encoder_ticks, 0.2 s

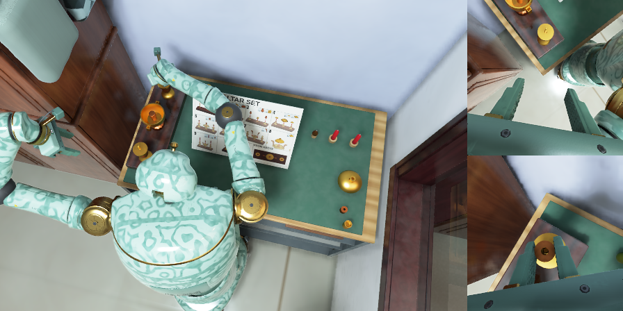R joints 115 -4 -94 51 -119 76 13, 717 79 187, 47 22 -85, 42 -91 0, 25. L joints 143 73 -65 115 -111 157 -71, 342 312 410, 13 -29 -95, -92 -39 -1, 58. Torso joints 168. Base. Camera -115 -197 1444, 35 0 -94, -6 -100 -2
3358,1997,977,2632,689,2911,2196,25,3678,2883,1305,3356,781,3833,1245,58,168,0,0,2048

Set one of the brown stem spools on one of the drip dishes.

3340,2002,971,2643,679,2895,2213,1,3678,2883,1305,3356,781,3833,1245,58,168,0,0,2048
